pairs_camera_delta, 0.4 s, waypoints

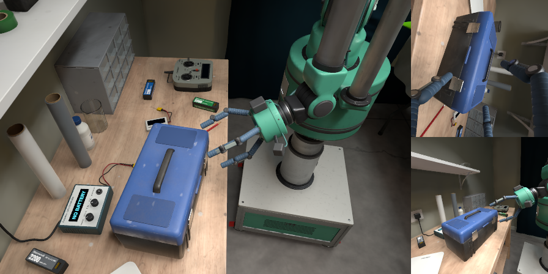R 13 33 804, -89 44 16, -9 17 -98, 128. Camera 798, 0 -67 -74

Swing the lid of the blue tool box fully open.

position x=-15 y=+60 z=-33 rotation rx=+3.9 ry=-8.3 rz=+7.5
